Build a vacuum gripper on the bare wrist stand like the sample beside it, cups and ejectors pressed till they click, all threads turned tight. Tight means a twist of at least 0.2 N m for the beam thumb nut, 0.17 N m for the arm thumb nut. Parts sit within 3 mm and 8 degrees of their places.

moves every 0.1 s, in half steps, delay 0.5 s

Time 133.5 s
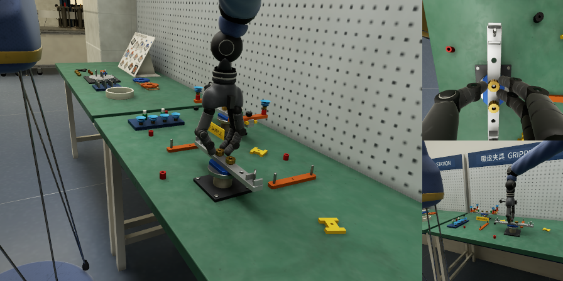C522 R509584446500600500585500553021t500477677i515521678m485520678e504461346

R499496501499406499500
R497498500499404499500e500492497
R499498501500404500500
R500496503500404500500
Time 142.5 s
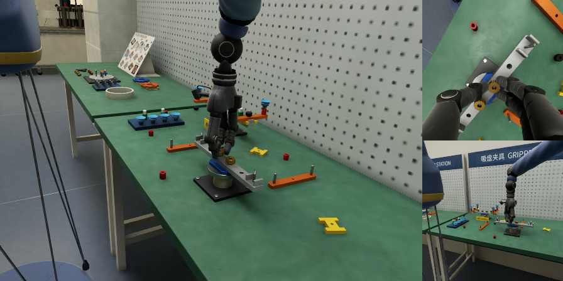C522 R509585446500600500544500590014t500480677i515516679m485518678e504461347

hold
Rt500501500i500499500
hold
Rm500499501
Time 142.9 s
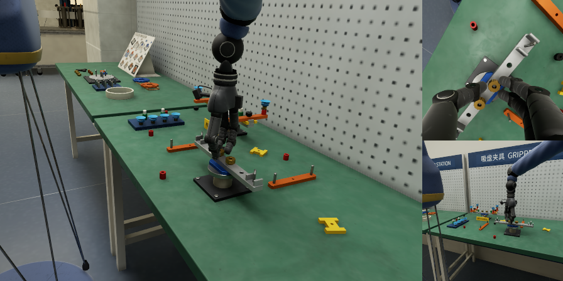C522 R510585446500600500544500590025t500476676i515523678m485523677e504461346

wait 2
R500474500t500496501i500503501m500503500
R509454495500498500500
R535460475500490500500i500503500
R563478456500484500500t500499500e478486466
R586488443499480499500e478488466
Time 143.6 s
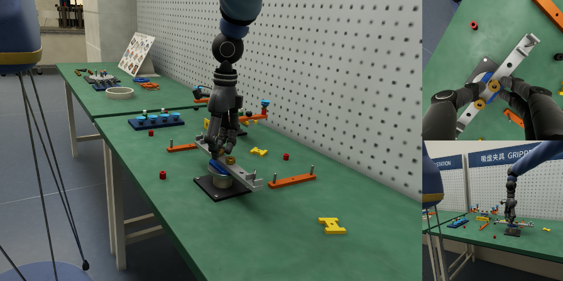C522 R510585446500600500544500590027t500475676i515524678m485524678e504461346

R595496437499478499500e478494468
R598504434500476500500e479498475
R596512436500476500500
R595522437499476499500
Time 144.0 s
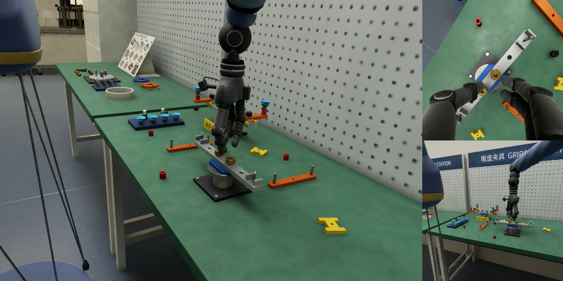C522 R515578442500600500539500592033t500471677i515527678m485527678e502458343

R594532436497478497500
R595534437499478496500
R592532440500478497500e508508512
R583530443499480499500e515502522
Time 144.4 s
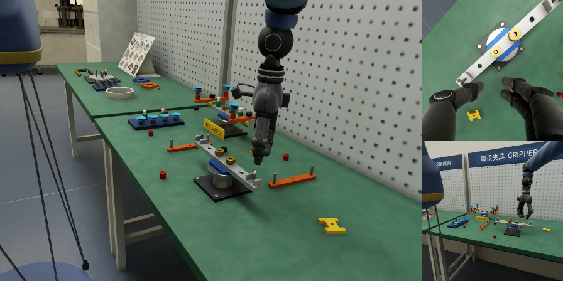C522 R537579428499600500523500597034t500471677i515528678m485527678e497456336

R576526450497482497500
R562520460499484496500
R543516470500488497500
R520514484
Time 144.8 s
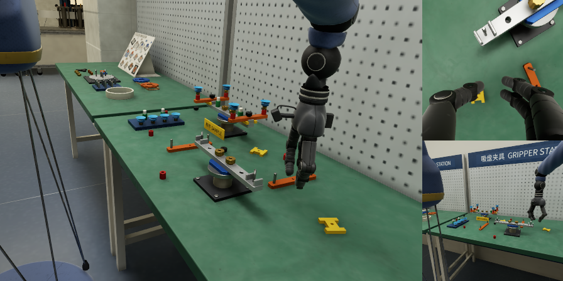C522 R558587414499600500506500600034t500471677i515528678m485527678e497458336

R504514496
R497510503
R497506503
R497502503
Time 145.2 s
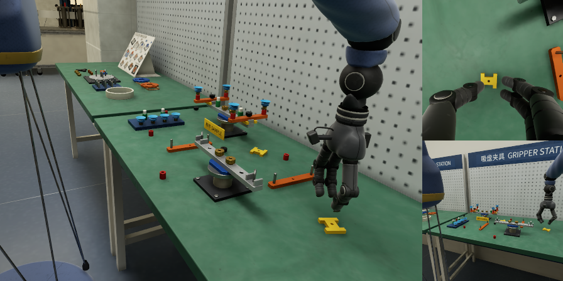C522 R574593404499600500492500600034t500471677i515528678m485527678e500459340

R496500501
hold
hold
R499496501
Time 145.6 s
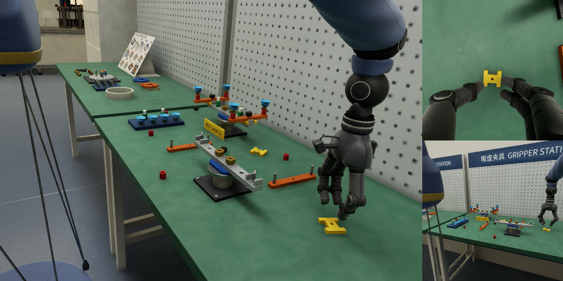C522 R576596403500600500491500600034t500471677i515528678m485527678e500460341

hold
R497498503
R496510501
R496522501
R497526500
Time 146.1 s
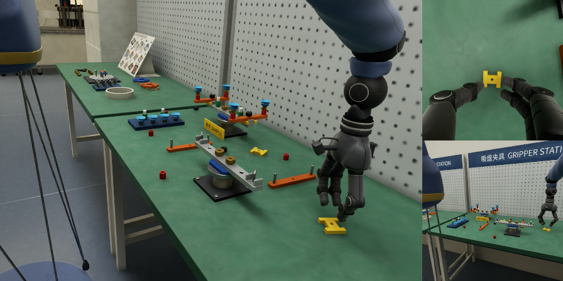C522 R576597403500600500491500600034t500471677i515528678m485527678e500461341

R497524500
R497518500
R497510500
R496504501
R496500501
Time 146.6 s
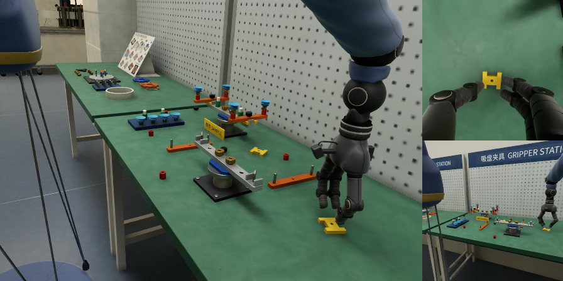C522 R576599403500600500491500600034t500471677i515528678m485527678e501462342

hold
hold
Rt500505500i500495500m500494500
hold
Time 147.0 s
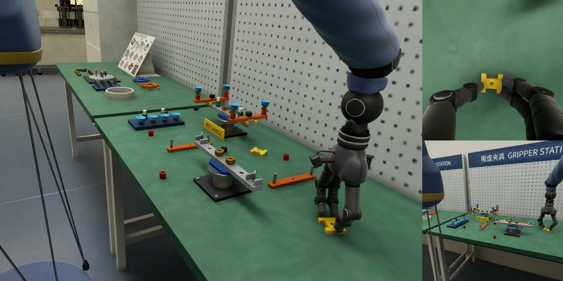C522 R576604403500600500491500600034t500471677i515528678m485527678e502464343

Rt500505500m500494500
R497498500t500505500i500495500m500494500
Rt500501500m500499500
Rt500504499i500498500m500496499
Rt500510496i500494498m500492497
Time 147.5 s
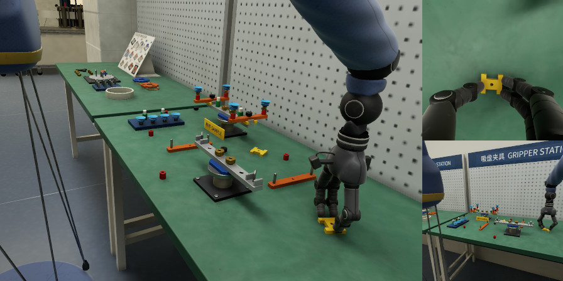C522 R576605403500600500491500600032t500472677i515527678m485526678e502464343

Rt500515494i500490496m500488495
Rt500517493i500488495m500486495
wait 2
R493474501i500488496
R486450502500506500500e496482490
R462436509500526500500e485478476
R433430517500546500500e475482463
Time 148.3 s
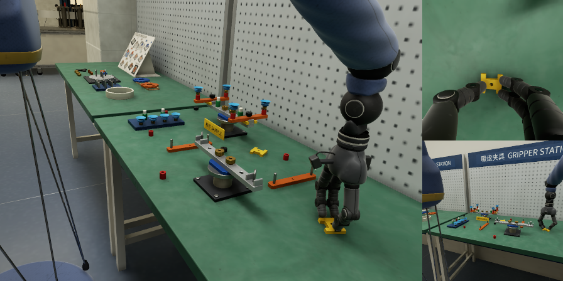C522 R576605403500600500491500600024t500476677i515523678m485523679e502464343

R413426522500558500500
R403426523500566500500
R400424526501568501500
R400426526500568503500
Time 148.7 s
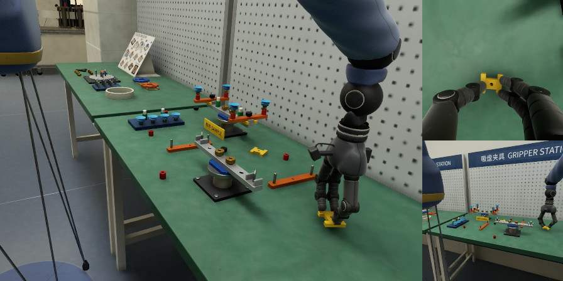C522 R574598403500600500496500600024t500476677i515523678m485522679e500462341

R405436525500566503500
R412448523501562501500
R423464521501554501500
R439480514500542503500e490494490
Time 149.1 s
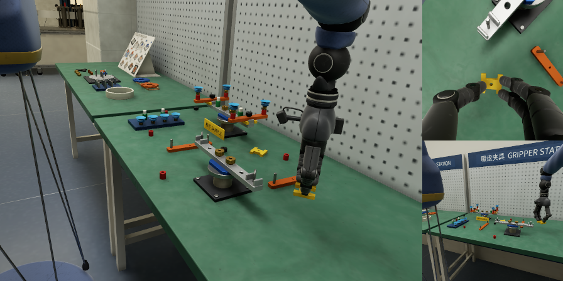C522 R556583408502600500540500592024t500476677i515523678m485522679e492458330

R466498510500522503500e497492497
R489510505e503502503
R496514501500502503500e501508501
R497508500
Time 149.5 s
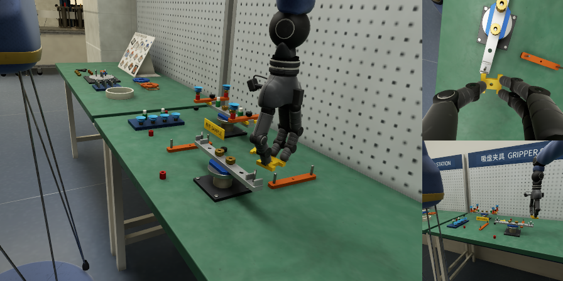C522 R536570412502600500578499563024t500476677i515523678m485522679e485457322

hold
R496498501
hold
R499498501
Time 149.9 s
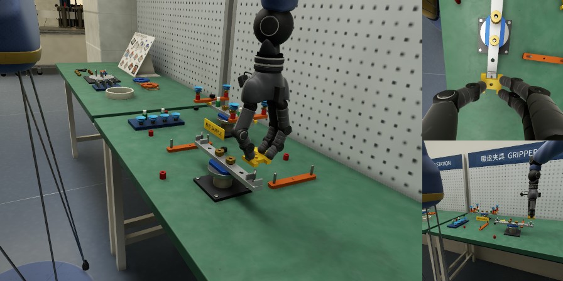C522 R530571414501600499586500551024t500476677i515523678m485522679e484456321

hold
hold
hold
R497506500
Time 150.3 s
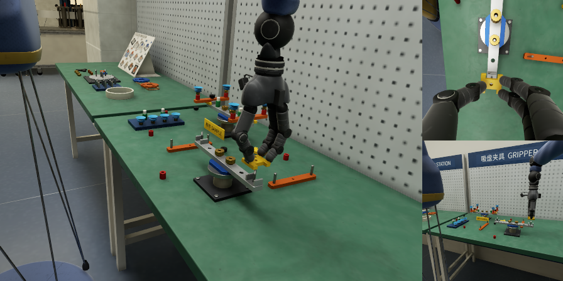C522 R530572414500600499586500551024t500476677i515523678m485522679e484456322

R497512500
R497514500
R497514500
R497520500
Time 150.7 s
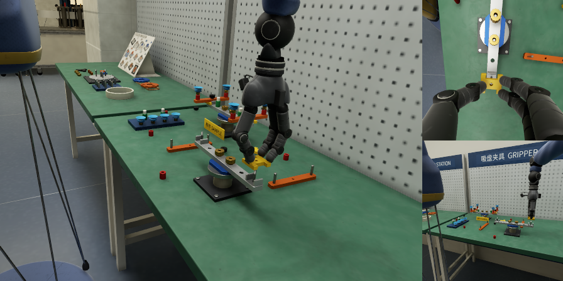C522 R530572414500600500586500551024t500476677i515523678m485522679e485456322

R499526501
R499528501
R497526500
R497518500500500497500
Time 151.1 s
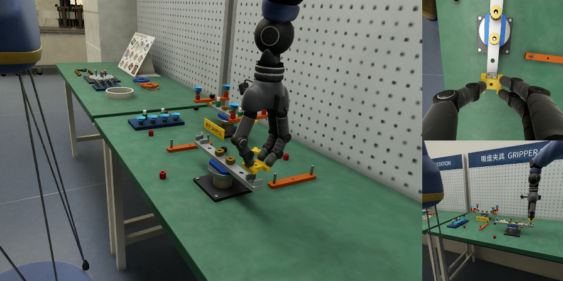C522 R530575414500600499586500551024t500476677i515523678m485522679e485457322

R496508501
R496500501
hold
hold
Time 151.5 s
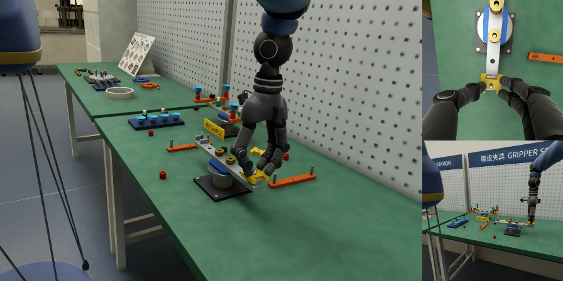C522 R530581414500600499586501551024t500476677i515523678m485522679e486459323

Rt500515494i500490496m500488495
R499500501500498500500t500507497i500496498m500495497
R499498501t500498499i500503499m500503499
R497492500500500500500t500494500i500505500m500505500
R497472503500500500500t500493500i500506500m500506500
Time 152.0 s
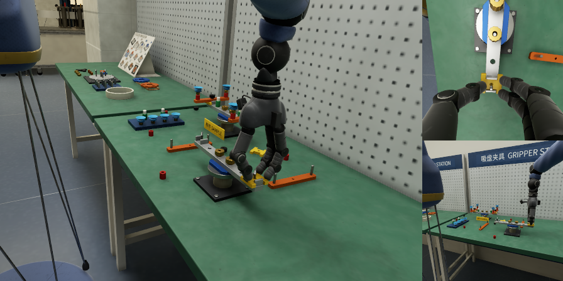C522 R530583414501600499586500551024t500476677i515523678m485523679e486460323

R497452508500492500500t500496501i500503501
R501454524500460500500m500502500e514484512
R506468544499426501500
R508482558499406501500
R510488562500400500500
